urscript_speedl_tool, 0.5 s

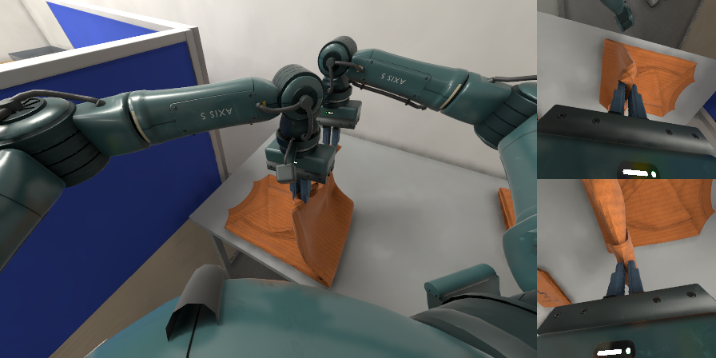R 163 316 420, 14 99 -8, -85 16 51, 8. L 67 318 258, 14 99 -7, -85 16 50, 8. Base. Head -15 46. Camera 563, 0 72 70, 100 0 0

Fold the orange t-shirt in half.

speedl(in_tool([0.001, 0.067, 0.068, 0.05, 0.00, 0.00]), a=5) # right
rq_move(243) # right
speedl(in_tool([0.000, 0.067, 0.068, 0.06, 0.00, 0.00]), a=5) # left
rq_move(237) # left
set_base([0.000, 0.000, 0.000])
set_head([0.00, 0.00])
